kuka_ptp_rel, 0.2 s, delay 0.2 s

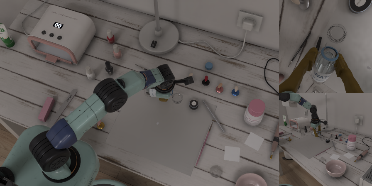R joints 28 68 59 18 47 -145, 458 -154 800, 23 14 -96, -94 -24 -26, 36. Torso joints 698. Camera -107 -444 1995, 39 27 -88, 41 -91 -10

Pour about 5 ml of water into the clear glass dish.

PTP_REL {A1 0.10, A2 0.44, A3 -0.57, A4 0.28, A5 0.41, A6 -0.22}
GRIP(32.5)
